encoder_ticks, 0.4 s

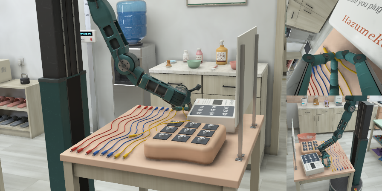R joints -10 15 49 87 -90 64, 378 270 36, -14 72 -68, 13 -67 -73, 6, tips 0 -8 148, 11 6 150, -11 6 150. Torso joints 794. Base. Camera 911 -1449 552, -39 89 -24, 92 39 -4
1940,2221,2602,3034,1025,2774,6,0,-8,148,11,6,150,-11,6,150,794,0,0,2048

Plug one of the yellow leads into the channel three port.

1941,2207,2644,3036,1022,2802,0,0,-9,148,4,2,147,-4,3,146,794,0,0,2048
